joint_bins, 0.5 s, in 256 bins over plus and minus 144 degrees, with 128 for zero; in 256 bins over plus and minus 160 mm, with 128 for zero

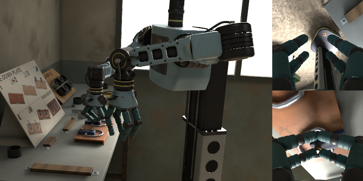R joints 35 47 -62 126 53 -97 114, 334 -147 32, -1 0 -100, 70 -72 -1, 0, tips 19 -7 108, 19 7 108, -19 10 109, -19 -9 110. L joints 3 105 -9 132 97 -76 158, 340 337 171, 0 1 -100, 47 -88 -1, 33, tips 19 25 131, 19 -25 131, -19 -25 131, -19 25 131. Torso joints 755. Base. Camera 591 1291 546, -28 -93 -24, -96 28 4

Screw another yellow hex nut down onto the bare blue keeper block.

127 128 129 128 127 128 134 1 128 128 128 128 128 128 128 128 128 128 128 128 128 128 128 128 128 128 128 76 128 128 128 128 128 128 128 128 128 128 128 128 128 128 128 128
